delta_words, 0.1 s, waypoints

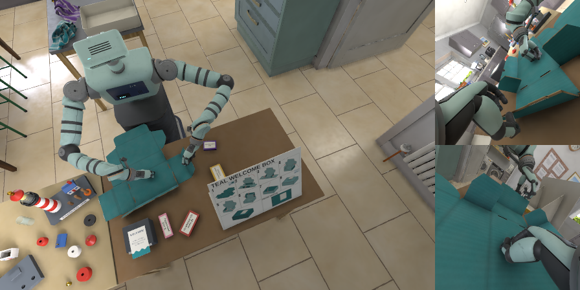R -391 1108 386, 11 98 15, 99 -11 -3, 0, tips 28 57 84, 17 36 53, 4 34 54. L -180 1036 433, -4 96 -26, 53 24 81, 11, tips 14 -24 86, 14 -59 91, 5 -36 63. Base. Camera 1878, -3 89 45, 100 4 0

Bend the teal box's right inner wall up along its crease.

R right 2 down 12 near 1 tipaway 0t497498502i500500500m500500500 L left 12 down 3 near 9 tipaway 0 close 3t505498501i500500500m500500500 B500499500
